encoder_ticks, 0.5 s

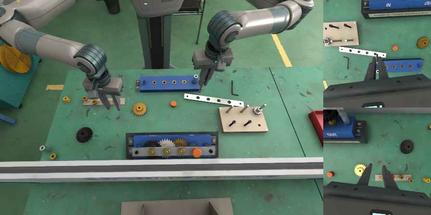R joints 88 51 -89 111 -98 88 -102, 596 -284 129, 11 -3 -99, -31 -95 -1, 37. L joints 86 30 -78 106 -91 101 -108, 577 112 181, 0 0 -100, -6 -100 0, 9. Torso joints 734. Base. Camera 933 -126 736, -44 7 -90, 18 98 -1
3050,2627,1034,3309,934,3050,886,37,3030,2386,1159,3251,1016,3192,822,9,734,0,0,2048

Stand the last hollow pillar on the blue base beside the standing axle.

3048,2728,1018,3175,917,2994,688,37,3023,2284,1150,3324,1018,3187,969,0,733,0,0,2048
